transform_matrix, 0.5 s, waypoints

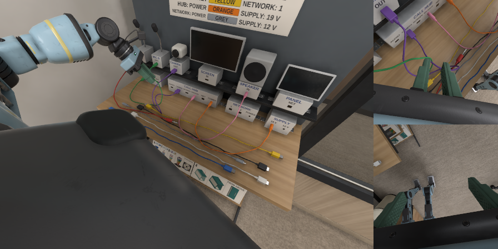R 433 -276 307, 0 0 -100, 0 -100 0, 110. L 462 540 161, 41 -40 -82, -69 -72 1, 21. Base. Head 44 50. Camera 173 54 514, 46 45 -77, 70 -71 0
right matrix: 1.000 0.000 0.000 0.433 0.000 -1.000 0.000 -0.276 0.000 0.000 -1.000 0.307; gripper: 0.110
left matrix: 0.594 -0.694 0.406 0.462 -0.565 -0.720 -0.403 0.540 0.572 0.010 -0.820 0.161; gripper: 0.021
base: 0.000 0.000 0.000
head: 0.774 0.873

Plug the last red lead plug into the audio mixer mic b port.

right matrix: 1.000 0.000 0.000 0.433 0.000 -1.000 0.000 -0.276 0.000 0.000 -1.000 0.306
left matrix: 0.306 -0.929 0.206 0.440 -0.753 -0.369 -0.545 0.446 0.582 0.011 -0.813 0.082
head: 0.772 0.873
